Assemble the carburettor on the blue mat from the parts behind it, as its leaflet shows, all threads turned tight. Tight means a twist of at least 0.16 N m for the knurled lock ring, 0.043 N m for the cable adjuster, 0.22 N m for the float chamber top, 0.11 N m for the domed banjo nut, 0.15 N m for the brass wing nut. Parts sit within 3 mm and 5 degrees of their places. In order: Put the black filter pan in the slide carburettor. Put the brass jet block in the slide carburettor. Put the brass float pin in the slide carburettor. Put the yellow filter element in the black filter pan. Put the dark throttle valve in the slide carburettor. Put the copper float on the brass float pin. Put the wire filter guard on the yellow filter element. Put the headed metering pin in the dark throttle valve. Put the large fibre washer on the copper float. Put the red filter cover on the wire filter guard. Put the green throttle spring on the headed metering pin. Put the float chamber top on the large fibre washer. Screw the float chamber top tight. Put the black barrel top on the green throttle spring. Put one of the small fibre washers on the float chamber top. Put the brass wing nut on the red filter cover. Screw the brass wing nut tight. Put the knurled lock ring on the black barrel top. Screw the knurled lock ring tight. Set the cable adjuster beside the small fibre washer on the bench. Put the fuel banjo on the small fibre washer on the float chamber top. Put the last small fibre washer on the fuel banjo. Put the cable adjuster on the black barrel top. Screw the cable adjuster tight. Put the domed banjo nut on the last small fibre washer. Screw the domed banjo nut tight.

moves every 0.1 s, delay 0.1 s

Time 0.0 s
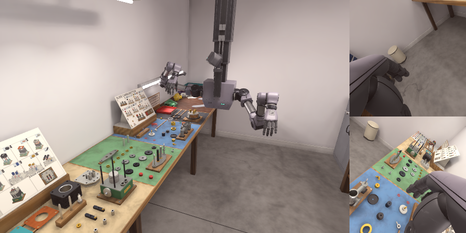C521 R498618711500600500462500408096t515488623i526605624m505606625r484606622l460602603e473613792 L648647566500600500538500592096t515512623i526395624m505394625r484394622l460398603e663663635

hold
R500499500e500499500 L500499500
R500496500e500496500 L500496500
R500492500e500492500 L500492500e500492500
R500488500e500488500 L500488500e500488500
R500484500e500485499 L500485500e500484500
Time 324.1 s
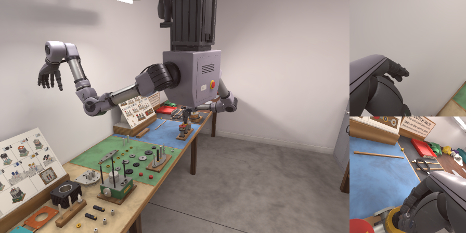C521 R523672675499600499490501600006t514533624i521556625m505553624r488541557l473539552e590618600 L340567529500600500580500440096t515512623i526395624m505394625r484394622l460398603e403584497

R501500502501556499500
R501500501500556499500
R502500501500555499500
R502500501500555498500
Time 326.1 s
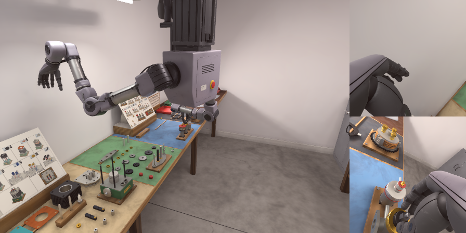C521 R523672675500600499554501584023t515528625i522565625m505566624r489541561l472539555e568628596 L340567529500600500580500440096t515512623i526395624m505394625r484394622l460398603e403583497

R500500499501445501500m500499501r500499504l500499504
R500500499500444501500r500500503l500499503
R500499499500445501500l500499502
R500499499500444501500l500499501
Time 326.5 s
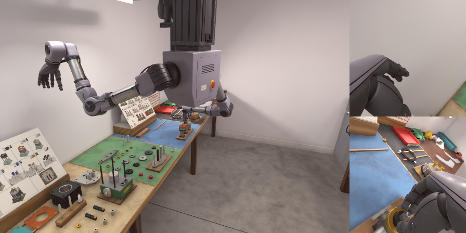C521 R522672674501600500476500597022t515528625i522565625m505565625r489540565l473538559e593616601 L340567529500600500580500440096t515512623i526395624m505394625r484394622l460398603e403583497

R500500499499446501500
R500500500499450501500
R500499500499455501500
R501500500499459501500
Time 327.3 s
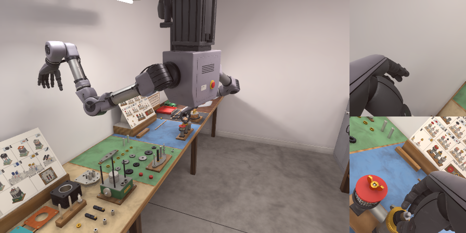C521 R523672674501600501400501502021t515528625i522565625m505565625r489540566l473538559e602587629 L340567529500600500580500440096t515512623i526395624m505394625r484394622l460398603e403583497

R500499499499456501500
R500499499499451501500
R499499499499449500500t500502500i500499500m500498500
R498499499498466500500t500506500i500496500m500495500
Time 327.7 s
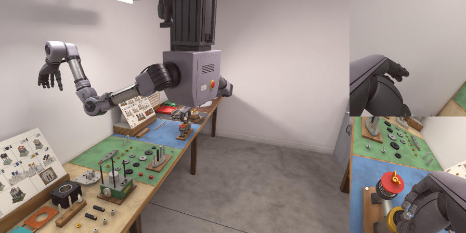C521 R523672674500600501422501438021t515529625i522565625m505564625r489540566l473538559e588599631 L340567529500600500580500440096t515512623i526395624m505394625r484394622l460398603e403584497

Ri500495500m500495500
R502500500499501499500t500506500i500495500m500495500
R500500500500504499500t500500499i500495500m500495500
R499499499500504499500i500495500m500495500
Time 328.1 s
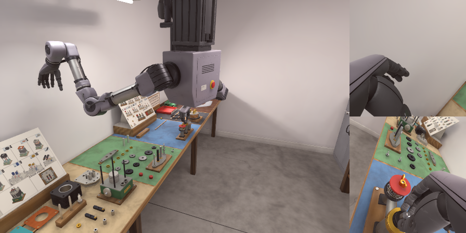C521 R523672674500600500427500432011t515533625i522559625m505558626r489540566l473538559e585601632 L340567529500600500580500440096t515512623i526395624m505394625r484394622l460398603e403584497

R499500498500503500500i499495500m500494500
R499500499500503500500t501507499i500499499m500499499
R498500499500506500500t502514497i500498499m500498498r500501498l500500498
R498500500500522500500t502519495i500496498m500496497r500500497
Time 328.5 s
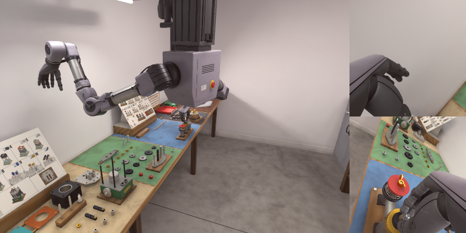C521 R522672673501600500423501436009t515532625i521557625m505556625r489540565l473538559e587600631 L340567529500600500580500440096t515512623i526395624m505394625r484394622l460398603e403583497

R498500500500540500500t501516495i500496498r500500497l500500497
R498500500500546500500t501516495i500495498r500500497
R498501501500544501500t502515495r500500497l500500498
R498500501500542501500i500494498r500500497l500500498
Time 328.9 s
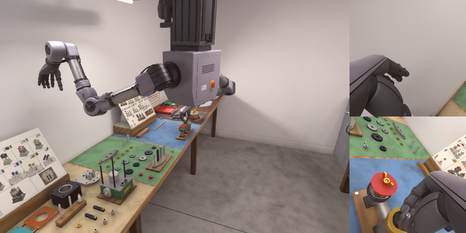C521 R522672674502600500400502492007t514534624i521557625m505555625r489540561l473538556e600589629 L340567529500600500580500440096t515512623i526395624m505394625r484394622l460398603e403583497

R498500501500541501500r500501497l500500498
R498500501501539502500
R498500501501541501500r500501497l500501498
R498500502501544501500
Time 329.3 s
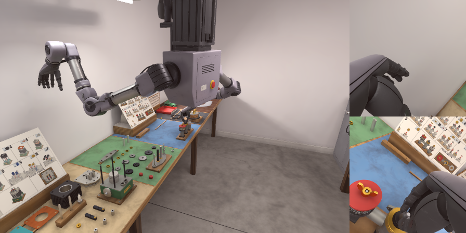C521 R522672674501600499413502549007t514534624i521557625m505555625r488541558l473538554e605594619 L340567529500600500580500440096t515512623i526395624m505394625r484394622l460398603e403584497

R498500502501547501500
R499500503501551500500m500497498r500501499l500501499
R500500503501552500500
R500500503501553499500
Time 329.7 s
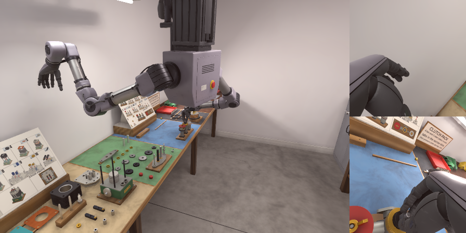C521 R522672674499600499467501594007t514534624i521557625m505554624r488542556l472539552e597612604 L340567529500600500580500440096t515512623i526395624m505394625r484394622l460398603e403584497

R501500503501553499500m500498499r500501500l500501499
R501500503501554499500
R502500502501554499500
R502500502500554499500
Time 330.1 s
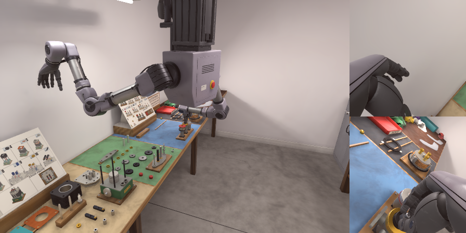C521 R523672675498600499542501591007t514534624i521556625m505554624r488543556l472540551e573627596 L340567529500600500580500440096t515512623i526395624m505394625r484394622l460398603e403584497

R502500501500554498500
R502500501500553498500
R502500500500544498500
R502499500500523499500
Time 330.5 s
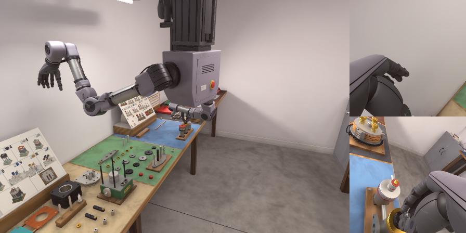C521 R523672675499600500592501540007t513534624i521556625m505555624r488543556l472540551e554629602 L340567529500600500580500440096t515512623i526395624m505394625r484394622l460398603e403584497

Rt505516495
R503500501500501499500
hold
R502500501500501499500t502509498i500497499m500499500
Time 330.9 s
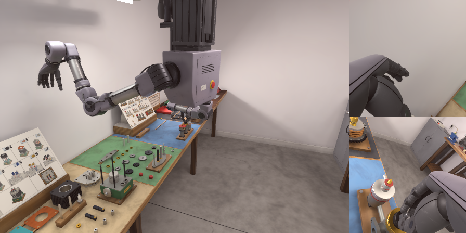C521 R523672674499600500594501534007t514534624i521557625m505555624r488543556l472540551e553629603 L340567529500600500580500440096t515512623i526395624m505394625r484394622l460398603e403583497

R501500501500502499500t500501500i500499500m500501500
R500500500500503499500t499500500i500501500
R500500500500504500500t500500499m500501500
R499500500500504500500t500500499i500501500m500501500
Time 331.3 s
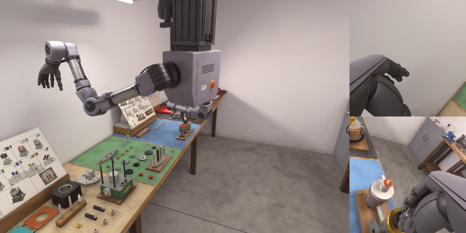C521 R523672674500600500595500530010t514532625i521558625m505556624r488543556l472540551e551629604 L340567529500600500580500440096t515512623i526395624m505394625r484394622l460398603e403583497

R499500500500503500500t500499500i500501500m500502500
R499500500500493500500t500496500i500505500m500505500
R500500500500472500500t501496500i501507500m500509500r500498504l500499504
R500500500500456500500t501498500m500509500r500497506l501498505
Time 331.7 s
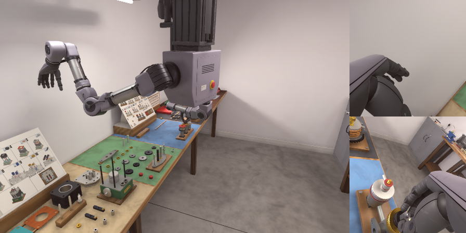C521 R523672675500600500590500544018t514529624i522563625m505561624r488543557l472540552e554629602 L340567529500600500580500440096t515512623i526395624m505394625r484394622l460398603e403583497

R500500499500450500500i500502500m500504501r500497507l501498506
R500499500500448500500r500499506l500499504
R500500500500447500500l500500503
R500500500500448501500l500500502
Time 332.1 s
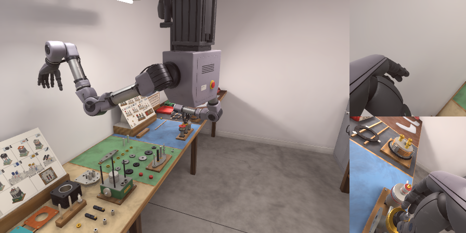C521 R523672675501600499535500594021t515529624i522565625m505565625r489540565l473538558e574627595 L340567529500600500580500440096t515512623i526395624m505394625r484394622l460398603e403583497

R499499499500449501500r500500501
R500499499500449501500
R500499499500449501500
R500499499500449501500
